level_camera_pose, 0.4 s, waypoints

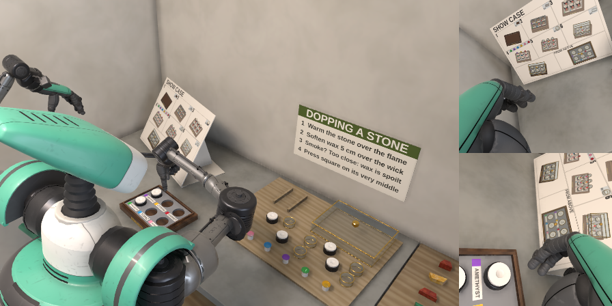R -210 841 1143, 0 100 0, -13 0 99, 48, tips 15 15 125, 24 78 126, 6 79 126, -10 40 65, -22 39 58. L -512 607 1165, 0 100 0, -59 0 -81, 96, tips 15 12 123, 21 -106 124, 4 -106 125, -13 -107 122, -28 -104 102. Base. Camera 932, 1 53 85, 100 -1 0
R448710536500600500487500599048t500500500i500500500m500500500r500500500l500500500 L372652541500600500441500419096t500500500i500500500m500500500r500500500l500500500 B500500500

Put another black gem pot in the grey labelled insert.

R483709526500600499466501594048
